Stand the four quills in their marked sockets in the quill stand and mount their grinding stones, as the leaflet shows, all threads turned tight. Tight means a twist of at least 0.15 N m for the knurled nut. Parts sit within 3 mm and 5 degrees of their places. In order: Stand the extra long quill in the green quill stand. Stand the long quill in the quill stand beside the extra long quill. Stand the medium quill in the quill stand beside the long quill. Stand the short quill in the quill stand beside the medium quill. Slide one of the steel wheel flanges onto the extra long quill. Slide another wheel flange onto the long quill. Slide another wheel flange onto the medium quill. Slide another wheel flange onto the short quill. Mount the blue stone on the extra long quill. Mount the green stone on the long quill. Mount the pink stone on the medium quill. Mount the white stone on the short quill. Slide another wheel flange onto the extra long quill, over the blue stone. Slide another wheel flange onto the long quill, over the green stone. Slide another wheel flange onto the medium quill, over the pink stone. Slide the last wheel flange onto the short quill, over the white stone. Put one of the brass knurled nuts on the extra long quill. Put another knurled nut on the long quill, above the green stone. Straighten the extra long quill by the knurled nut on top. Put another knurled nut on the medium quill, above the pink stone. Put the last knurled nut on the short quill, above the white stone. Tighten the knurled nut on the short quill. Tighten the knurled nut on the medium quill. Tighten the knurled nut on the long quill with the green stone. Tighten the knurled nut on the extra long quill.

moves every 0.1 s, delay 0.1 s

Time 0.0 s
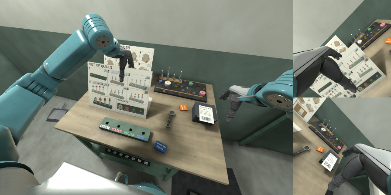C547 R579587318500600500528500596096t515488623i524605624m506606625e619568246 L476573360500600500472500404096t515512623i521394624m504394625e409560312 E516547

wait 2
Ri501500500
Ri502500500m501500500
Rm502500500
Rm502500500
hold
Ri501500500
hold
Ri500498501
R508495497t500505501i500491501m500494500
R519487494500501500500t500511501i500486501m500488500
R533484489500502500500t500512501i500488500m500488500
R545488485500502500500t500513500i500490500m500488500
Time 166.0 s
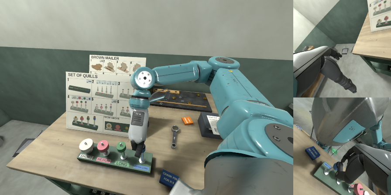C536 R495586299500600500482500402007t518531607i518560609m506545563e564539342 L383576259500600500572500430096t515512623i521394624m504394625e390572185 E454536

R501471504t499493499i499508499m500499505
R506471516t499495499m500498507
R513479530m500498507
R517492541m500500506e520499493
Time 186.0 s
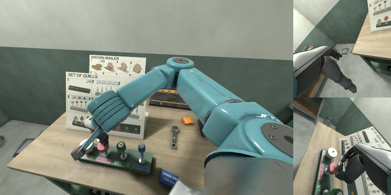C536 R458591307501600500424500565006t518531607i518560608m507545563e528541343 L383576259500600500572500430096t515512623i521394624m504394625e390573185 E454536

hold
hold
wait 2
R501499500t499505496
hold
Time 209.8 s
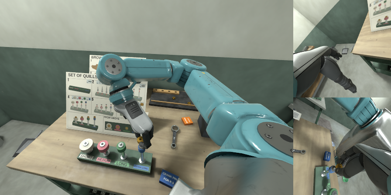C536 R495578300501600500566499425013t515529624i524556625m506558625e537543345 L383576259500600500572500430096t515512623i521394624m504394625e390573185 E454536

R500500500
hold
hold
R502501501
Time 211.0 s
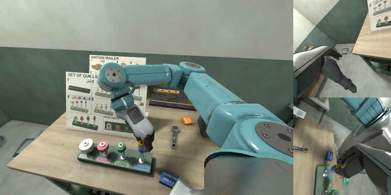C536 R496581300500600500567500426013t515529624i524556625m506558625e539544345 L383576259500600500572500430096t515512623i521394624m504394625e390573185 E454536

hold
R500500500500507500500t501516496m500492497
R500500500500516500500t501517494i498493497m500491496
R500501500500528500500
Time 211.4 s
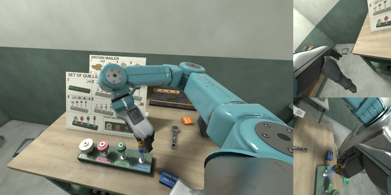C536 R496581300500600500564500423013t515529624i524555625m506558625e540545345 L383576259500600500572500430096t515512623i521394624m504394625e390573185 E454536

R500501500500538500500
R500500501500544500500t502517495e545495496
R500500501500545500500
R500500500500545500500
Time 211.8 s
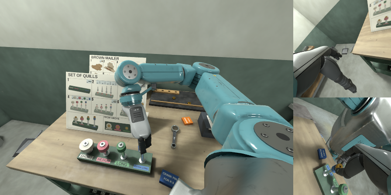C536 R496582300500600500510500401013t514529624i523555625m507558625e558543344 L383576259500600500572500430096t515512623i521394624m504394625e390573185 E454536

R500500500500545501500
R500501500500546501500
R501500500500542500500
R501500500500526500500
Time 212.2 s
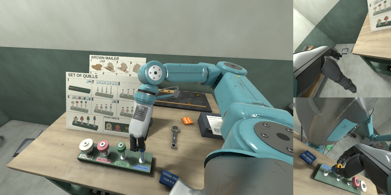C536 R496582300500600500447500415013t514529624i523555625m507558625e576542338 L383576259500600500572500430096t515512623i521394624m504394625e390573185 E454536

R500500501500510500500
hold
hold
hold
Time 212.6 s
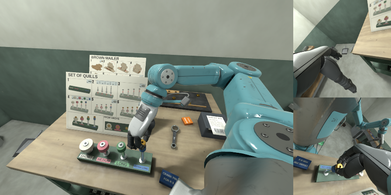C536 R496581300500600500434500425013t514529624i523555625m507558625e578542337 L383576259500600500572500430096t515512623i521394624m504394625e390573185 E454536

R500500500500499500500t502514496i499495498m499493497
R500500500500498500500t501505499i500498499m500497499
R500500500500498500500t500499500i500501500m500501500
R500496500t500499500i500501500
R500483500500502500500t500499500i500502500m500502500
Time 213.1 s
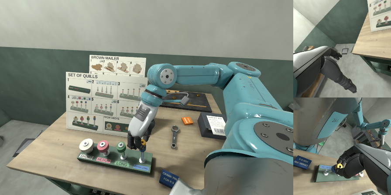C536 R496581300500600500436500423016t515527624i524557625m507559625e578542337 L383576259500600500572500430096t515512623i521394624m504394625e390573185 E454536

R501470500500506500500t500498500i500502500m500502500
R503461503500511500500t500495500i500509500m500508500
R507459508500516500500t500496500i500510500m500508500
R515465517500518500500t500499500i500509500
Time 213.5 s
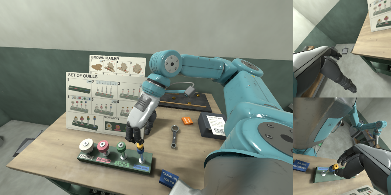C536 R497570300500600500430500429021t514525624i524560625m507563625e578539336 L383576259500600500572500430096t515512623i521394624m504394625e390573185 E454536

R523474526500518500500
R529487534500518500500t501501500
R532498538500517499500
R533507539500517499500e535506468
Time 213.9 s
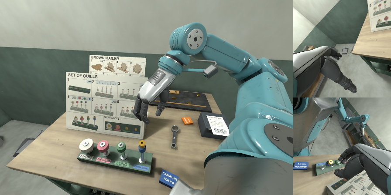C536 R505559311499600500413499450030t515524624i524569625m507569625e591538328 L383576259500600500572500430096t515512623i521394624m504394625e390573185 E454536

R533512539500518500500e530508467
R533515539500518500500
R534516539500518499500
R534517540501518499500
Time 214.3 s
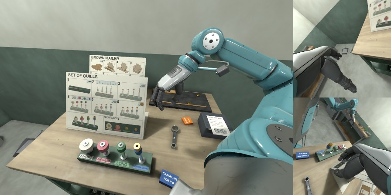C536 R521564329499600499403499477030t515524624i524569625m507569625e607541311 L383576259500600500572500430096t515512623i521394624m504394625e390573185 E454536

R534517540501518500500
R533517539501517500500e510502481
R533516539501518499500e507504486
R533516539500518499500
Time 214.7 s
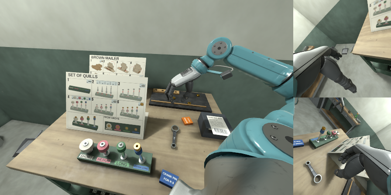C536 R536571346499600500400499504030t515524624i524569625m507569625e611542302 L383576259500600500572500430096t515512623i521394624m504394625e390573185 E454536

R534516540500518500500
R534517539501518500500
R533517539501518499500
R533516540501518499500
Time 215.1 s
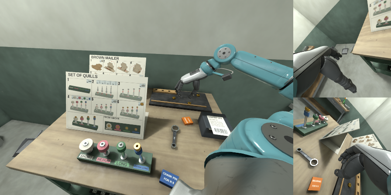C536 R549577361499600499404499527030t515524624i524569625m507569625e612541300 L383576259500600500572500430096t515512623i521394624m504394625e390572185 E454536

R533516540501518500500e498502505
R533517540500517500500e496503509
R533517540500517500500e494502512
R532517540501518499500e493501513
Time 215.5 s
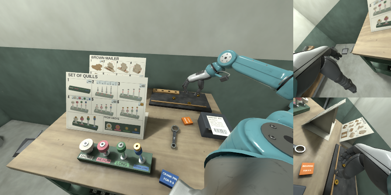C536 R565586380499600499416500553030t515524624i524569625m507569625e610542304 L383576259500600500572500430096t515512623i521394624m504394625e390573185 E454536

R532516540501518499500
R532516540501518500500
R532517540501518500500
R531517539501518499500
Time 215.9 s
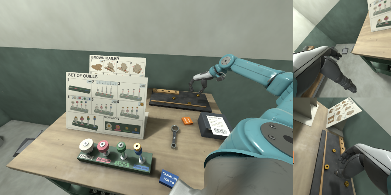C536 R579593397499600499433500574030t515524624i524569625m507569625e606542312 L383576259500600500572500430096t515512623i521394624m504394625e390573185 E454536

R530517538500518499500
R527520534500518500500
R521524529501518500500
R513525519501515499500
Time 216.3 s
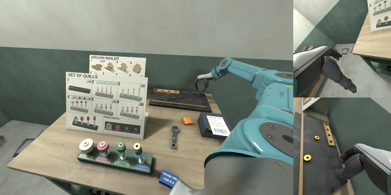C536 R592601412499600499454501589030t515524624i524569625m507569625e597543323 L383576259500600500572500430096t515512623i521394624m504394625e390573185 E454536

R505524509501511499500
R500516503501506500500
R499506501
hold
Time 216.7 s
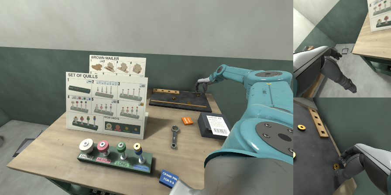C536 R595609415500600500467500594030t515524624i524569625m507569625e595544325 L383576259500600500572500430096t515512623i521394624m504394625e390573185 E454536

hold
hold
R499507500t500502500i500498500m500498500
R499512500t500504500i500496500m500495500
R500511501
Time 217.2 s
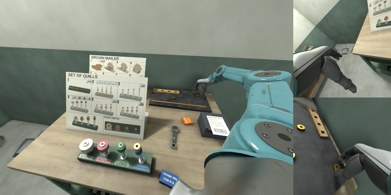C536 R594611415500600500467500594028t515525624i524568625m507568625e594545326 L383576259500600500572500430096t515512623i521394624m504394625e390573185 E454536

R500506500t500504500i500496500m500495500
R500502500t500503500i500496500m500495500
R500501500t500503500i500496500m500495500
Rt500501500i500496500m499500500
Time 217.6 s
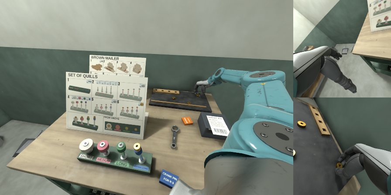C536 R594613415500600500467500594018t516529624i524563625m507562625e593545326 L383576259500600500572500430096t515512623i521394624m504394625e390573185 E454536

Rt500499500i500496500m500501500
Ri500496500
Rt500503500i500499500m500498500
Rt500509498i499498499m500495498
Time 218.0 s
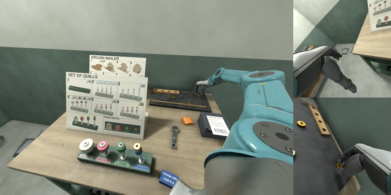C536 R594613415500600500467500594017t515529624i524559626m507562625e593545326 L383576259500600500572500430096t515512623i521394624m504394625e390573185 E454536

R499499499500499500500t501514496i499496498m499493497
R496489496500494500500t501514496i499495498
R491478491500488500500t501514496i499494498m500493497
R481477481500479500500
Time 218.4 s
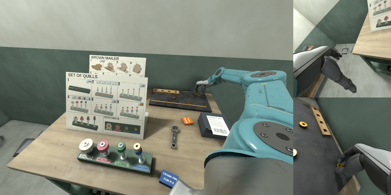C536 R593610414500600500461500592014t516532624i524559625m506561625e595544324 L383576259500600500572500430096t515512623i521394624m504394625e390573185 E454536

R470482471500472500500
R464485466500468500500
R462487464500467500500e513501486
R461488464499467501500e509505488
